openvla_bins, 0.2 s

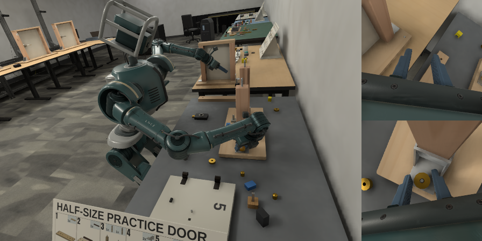R 269 117 950, -6 53 84, 93 -27 24, 37. L 298 -341 1463, 84 42 34, 13 45 -88, 38. Base. Camera 1378, -14 -87 -48

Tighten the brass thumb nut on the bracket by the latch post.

128 127 127 120 80 101 86 128 128 128 128 128 128 87 128 128 128
